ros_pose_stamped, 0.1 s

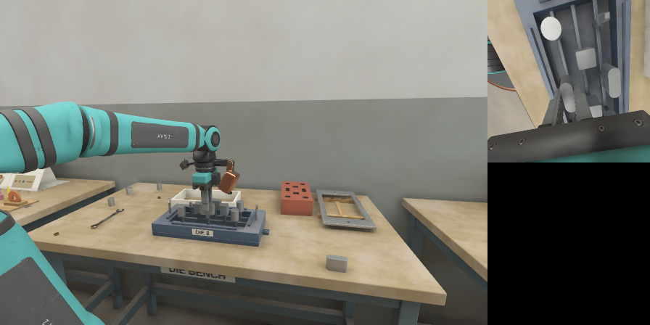R 415 -77 100, 0 0 -100, 100 7 0, 18. Camera -264 -402 408, 94 27 -21, 28 -96 -1
pose: {position: {x: 0.4149, y: -0.0770, z: 0.0999}, orientation: {x: 0.684, y: 0.730, z: -0.001, w: 0.000}}
gripper: {position: 0.0179}

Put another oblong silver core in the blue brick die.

pose: {position: {x: 0.4152, y: -0.0771, z: 0.0857}, orientation: {x: 0.684, y: 0.730, z: 0.000, w: 0.001}}
gripper: {position: 0.0000}
